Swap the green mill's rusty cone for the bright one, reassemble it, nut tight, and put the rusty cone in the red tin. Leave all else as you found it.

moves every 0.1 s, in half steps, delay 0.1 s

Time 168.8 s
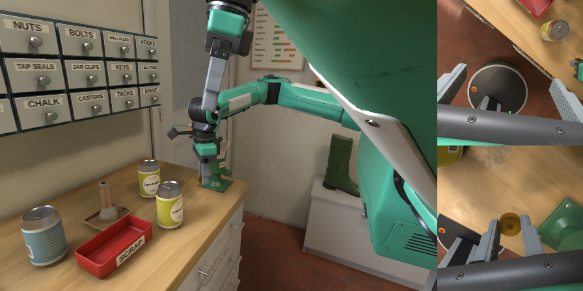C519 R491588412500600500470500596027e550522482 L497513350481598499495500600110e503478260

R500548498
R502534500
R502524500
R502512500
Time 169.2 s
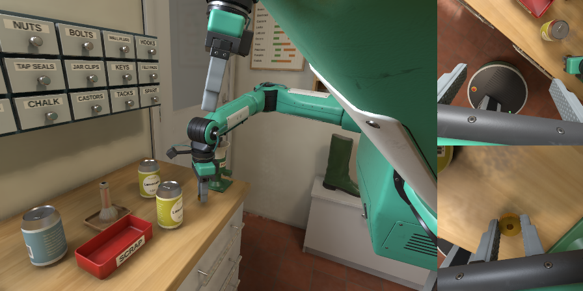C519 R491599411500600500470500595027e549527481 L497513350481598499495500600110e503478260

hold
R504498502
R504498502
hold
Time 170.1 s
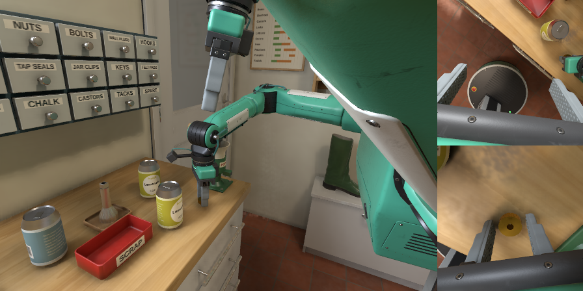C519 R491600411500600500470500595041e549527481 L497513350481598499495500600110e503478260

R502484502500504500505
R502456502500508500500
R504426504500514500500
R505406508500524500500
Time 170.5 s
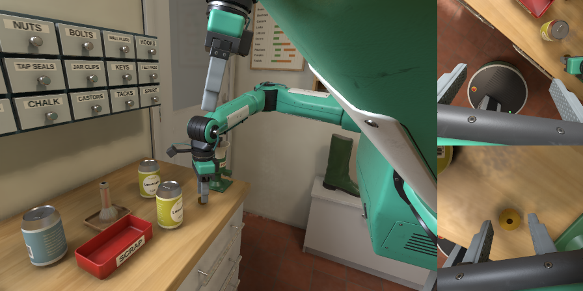C519 R491592411500600500475500597046e550523481 L497513350481598499495500600110e503478260

R507400513500532500500
R510398521500536500500e521444512
R513402531500536500500e528446517
R516404541500536500500e535452523
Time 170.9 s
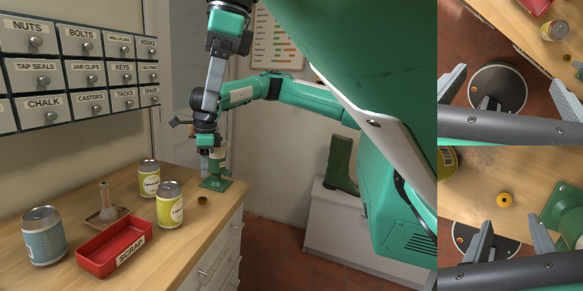C519 R493571415499600500500500600046e555511484 L497513350481598499495500600110e503478260

R519412550500536500500e539456524
R522414558500536500500
R525424564500534500500
R528434574500534498500
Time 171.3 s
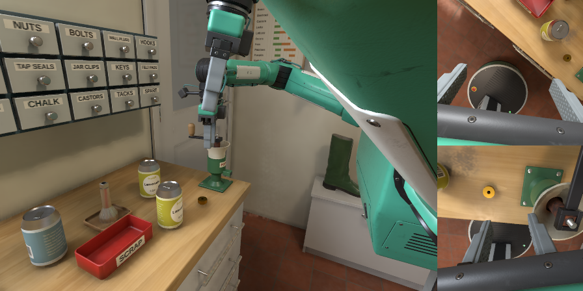C519 R497554427499600500525500597046e564503491 L497513350481598499495500600110e503478260

R526454576500532498500
R523482568500528500500
R517514547500520500500
R510538523500510500500e514516515
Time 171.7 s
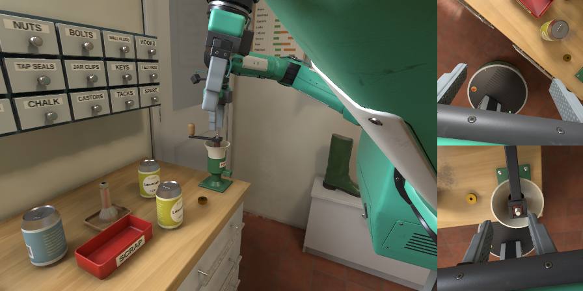C519 R501549441500600500544500590046e574502498 L498513351481598499495500600110e503478260

R505548506500504500500e501516506
R502544500
R502530498
R502514500
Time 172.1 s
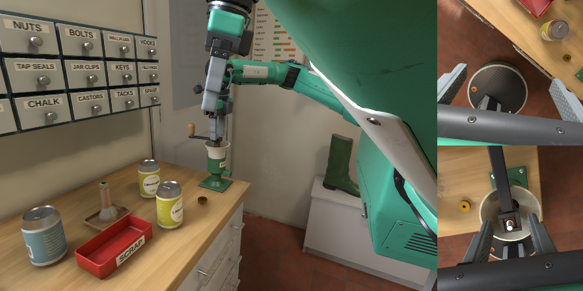C519 R501558441500600500546500589046e574505499 L497513350481598499495500600110e503478260

hold
hold
R502498500500500500460
R502498500500500500460
R502498500500500500462
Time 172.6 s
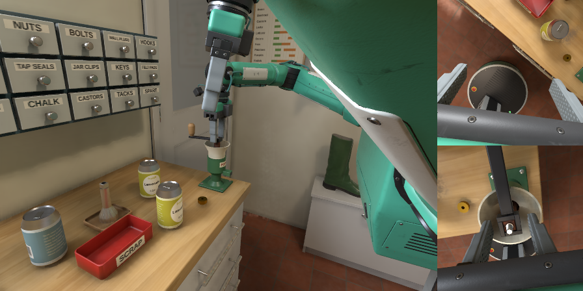C519 R501559441500600500546500589028e574506499 L497513350481598499495500600110e503478260

hold
hold
hold
R502476500
R502454500
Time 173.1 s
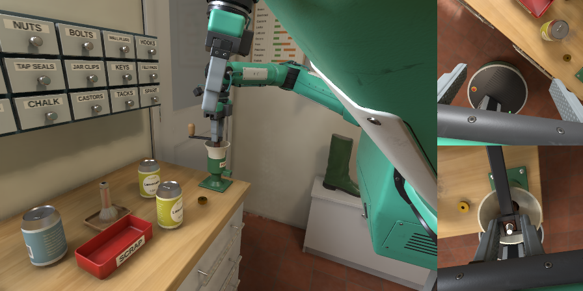C519 R501558441500600500546500589028e574505499 L497513351481598499495500600110e503478260

R498444498502502502500
R488456497502506502500
R460484498502512500500
R432514499500518500500
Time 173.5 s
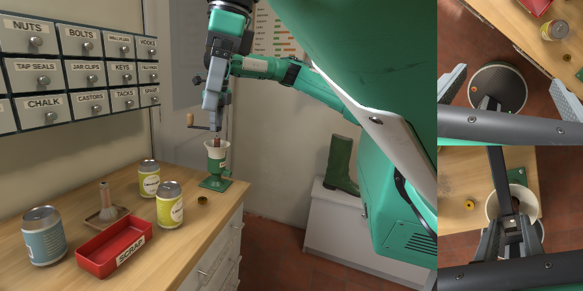C519 R498549441500600501550500587028e572502496 L498513350481598499495500600110e503478260

R415546499500524502500
R413566499502528504500e442526462
R426582500502528504500e446532463
R438592500502528504500
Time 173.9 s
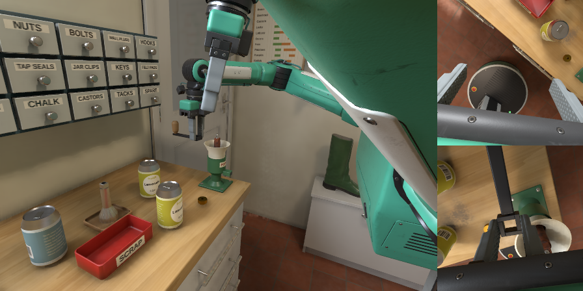C519 R480562441500600501565499576028e560507488 L497513350481598499495500600110e503478260

R452602501502528504500
R462606500502528504500
R474606501500528504500
R484602500500526504500
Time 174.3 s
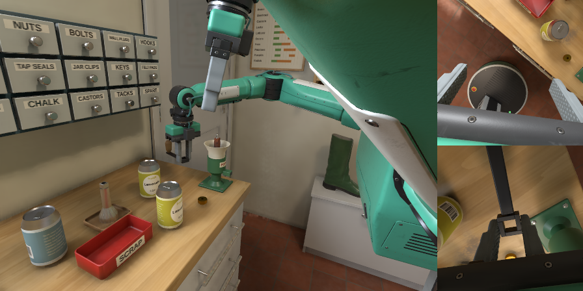C519 R471584441500600503579499561028e553518484 L497513350481598499495500600110e503478260

R494578501500518504500
R500556500502510504500
R504536502502504502500
R504526500
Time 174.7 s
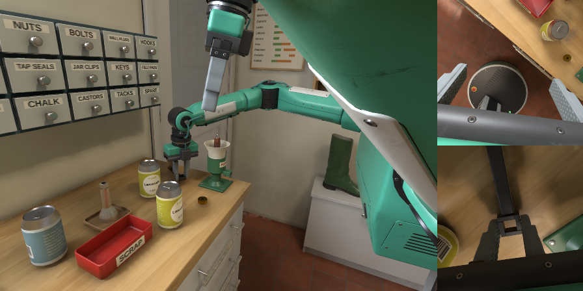C519 R470598441498600504584500554028e551525483 L497513350481598499495500600110e503478260

R502512500
hold
hold
hold
R502498502500500500519
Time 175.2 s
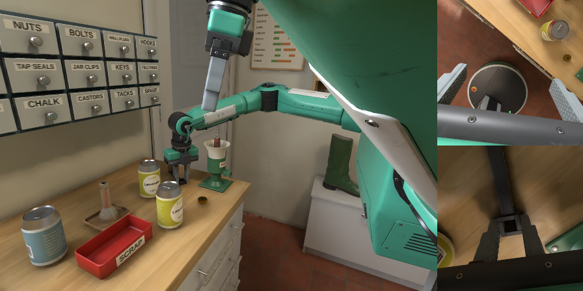C519 R470600441498600503584500554028e551526483 L497513350481598499495500600110e503478260

hold
R502498500
hold
R504482500500498502540
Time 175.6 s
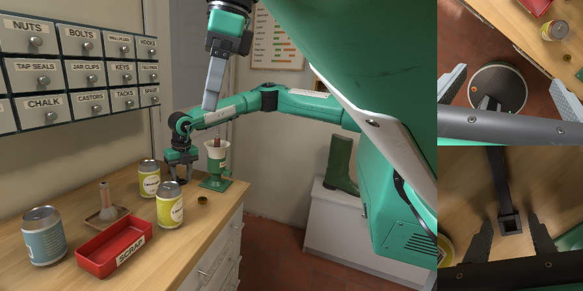C519 R470600441498600503584499554047e551526483 L497513350481598499495500600110e503478260

R504454502500494500540e504476502
R511428507500486500540e511462507
R524410516500478498523e524456518
R540406522498472498500e535458529
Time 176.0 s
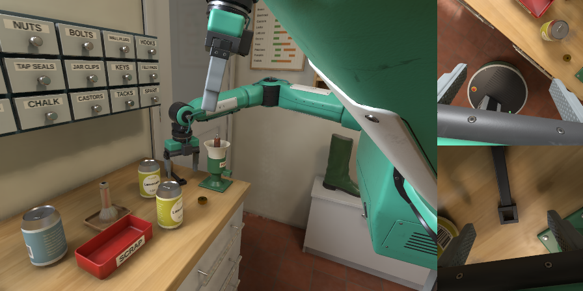C519 R472587443498600503579500562110e554518486 L497513350481598499495500600110e503478260

R553408525498472498500e544458534
R566416519500472498500
R577424510500470498500
R584432497498470498500
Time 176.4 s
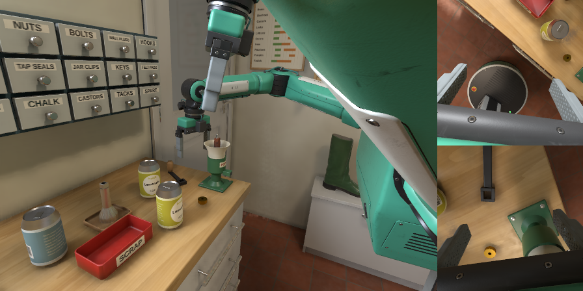C519 R485569446498600502564500577110e565510494 L497513350481598499495500600110e503478260

R585438483498472496500
R576446476500474496500
R558454474500478498500
R534478480498486498500
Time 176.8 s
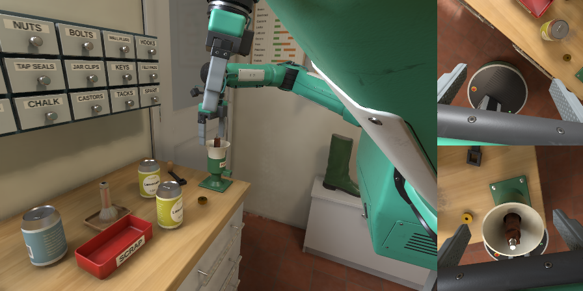C519 R500558443499600501549500587110e574505499 L498513350481598499495500600110e503478260

R517514488e498504500
R506538497
R502542500
R502528500
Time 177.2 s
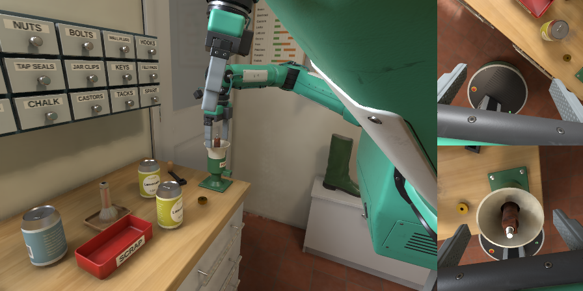C519 R501563441500600500546500589110e574507499 L497513351481598499495500600110e503478260

R502512500
R502502500
hold
R502500500500500500460
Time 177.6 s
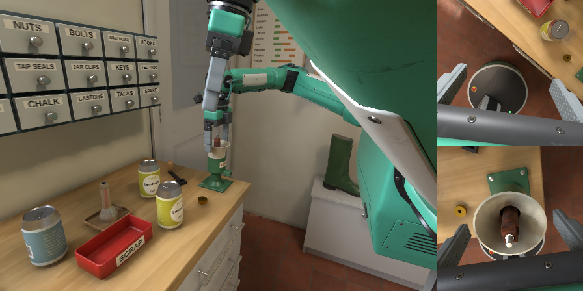C519 R501565441500600500546500589110e574508500 L498513350481598499495500600110e503478260

R502498500500500500460
R502498500500500500460
R502498500500500500460
R502498500500500500490
R502498500500500500490
R502498500500500500490
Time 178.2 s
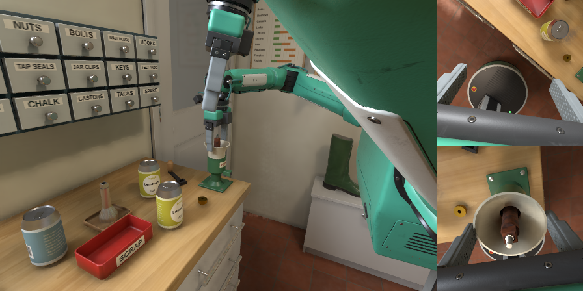C519 R501565441500600500546500589089e574508499 L497513350481598499495500600110e503478260

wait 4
R504478498 L503508530500510498460
R504454498 L506514556498518496460
R502426500 L505512548496514496460
R502408502e503458488 L505506526498508498460
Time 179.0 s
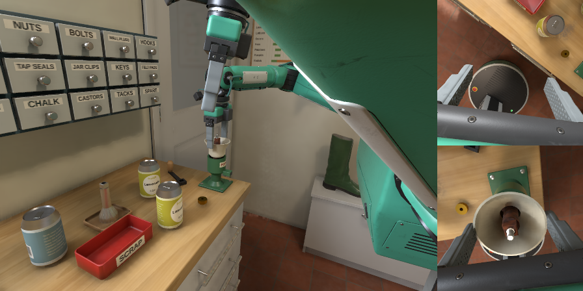C519 R502559441500600500546500589089e574505499 L498515358483598499503502600074e500477268

R504396500e502452484 L507512544500516498476
R504396502e505456485 L508522580498530496500
R507418529e514472497 L507530606495536494500
R510440561e527488511 L506534614495536492500
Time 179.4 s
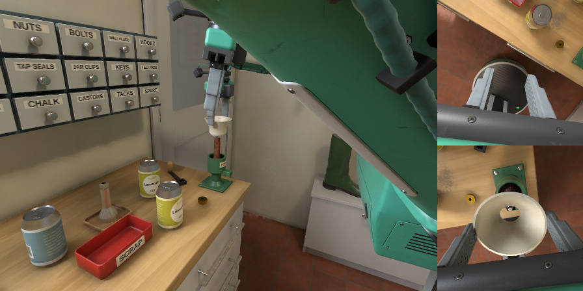C519 R502538442500600500546500589089e577496497 L498519370485599499518504598042e495476282

R515466585e541502524 L508534612495538492500
R518484599e547510529 L509534610495538494500
R521502602502500500500 L509534606497538494500
R519508605 L509536606499538494500e487526608
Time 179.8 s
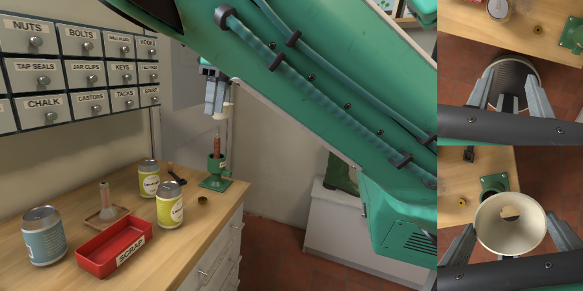C519 R505533460500600499546500589089e587498503 L499526393489599498544506590042e491479305

R516516601 L507538604499536494500e493528603
R516520597 L507540604499536494500e497534605
R515520583 L507542604499538494500e501540604
R513514563 L506542600499538494500e507544602
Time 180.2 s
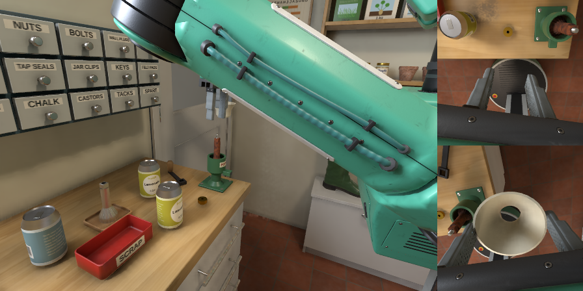C519 R508537482501600500546500589089e595503508 L500534416494600499566505575042e490485327

R507506531 L506546596501538494500e510548597
R503500508 L508550592501536494500e514552593
L505552572501532494500e512548575
L503548546502524496500
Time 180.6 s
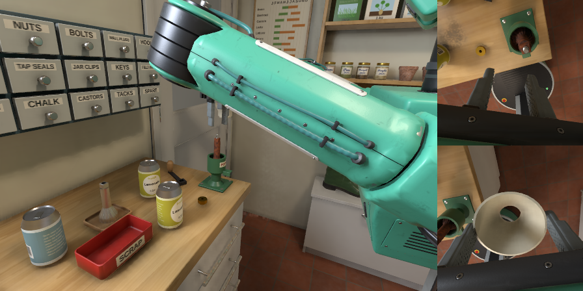C519 R509539488500600500546500589089e597504509 L502545437499600499584501554042e493495346

L500530520502514500500
L500508504
hold
hold
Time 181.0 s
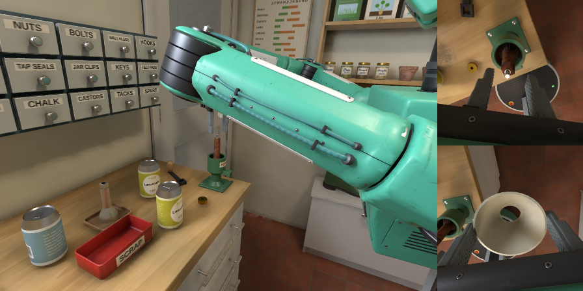C519 R509539488501600500546500589089e597504509 L502550441500600500588500547042e493497348

hold
hold
L500498496
R501496494 L499498494
hold
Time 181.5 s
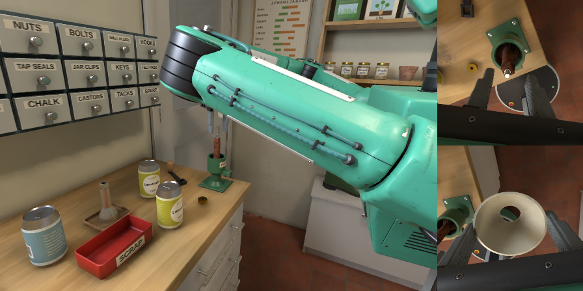C519 R509539488501600500546500589089e597504509 L501550441500600500588500547042e493497348

hold
R500498498
hold
L502510496
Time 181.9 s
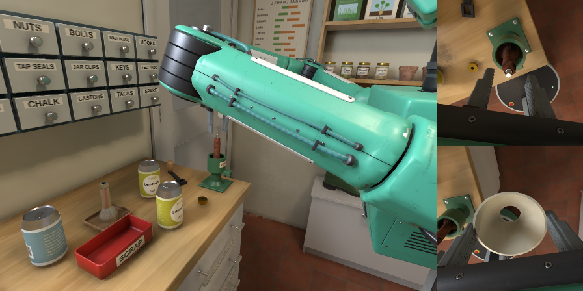C519 R509539488500600500546500589089e597504509 L501550441500600500588500547042e493497348

L501530494
L499544494
L499546494
L502540496
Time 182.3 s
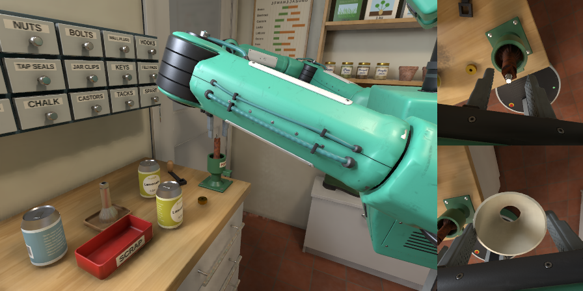C519 R509539488500600500546500589089e597504509 L501557441500600500588500547042e491502348

L502532496
L502522498
hold
hold
